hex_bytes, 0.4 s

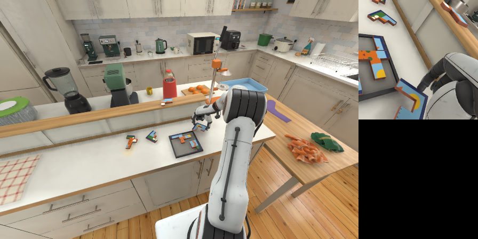R 154 684 711, -1 100 0, -86 -1 52, 51, tips 22 17 176, 21 115 178, 9 64 89, -15 61 79, -31 59 72. Base. Head -17 41. Camera 742, 0 66 75, 100 0 0

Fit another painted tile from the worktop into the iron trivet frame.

9BD8827EB8077FFB7FBCF800800800800800800800800800800800800800800800800800800800800
